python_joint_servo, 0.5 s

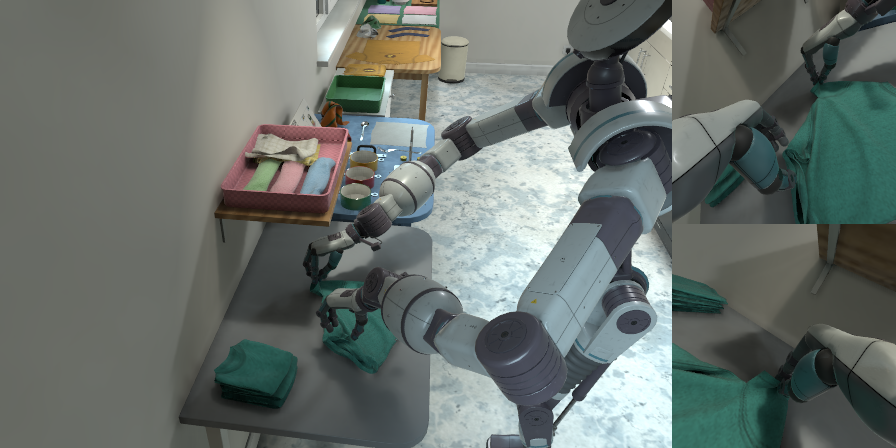R joints 58 39 -77 94 -1 -36 77, 736 -54 781, 30 21 -93, 91 23 35, 0, tips 18 50 153, 30 60 154, 4 60 154. L joints 70 58 -90 112 27 -41 55, 615 188 817, 6 -3 -100, -91 41 -7, 46, tips 21 -25 153, 30 -91 155, 5 -91 154. Torso joints 538. Base. Camera 456 1285 1892, 13 -82 -56, -99 -15 -1
right.servo_j([1.012, 0.676, -1.352, 1.644, -0.015, -0.636, 1.341])
right.gripper.move(0.000)
right.move_thumb(0.018, 0.050, 0.153)
right.move_index(0.030, 0.060, 0.154)
right.move_middle(0.004, 0.060, 0.154)
left.servo_j([1.226, 1.010, -1.579, 1.953, 0.469, -0.711, 0.965])
left.gripper.move(0.046)
left.move_thumb(0.021, -0.025, 0.153)
left.move_index(0.030, -0.091, 0.155)
left.move_middle(0.005, -0.091, 0.154)
torso.move(0.538)
base.move(0.000, 0.000, 0.000)

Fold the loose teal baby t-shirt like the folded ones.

right.move_thumb(0.025, 0.082, 0.139)
right.move_index(0.028, 0.039, 0.144)
right.move_middle(0.006, 0.051, 0.149)
left.servo_j([1.120, 0.897, -1.504, 1.937, 0.299, -0.918, 1.189])
left.gripper.move(0.045)
left.move_middle(0.006, -0.092, 0.154)
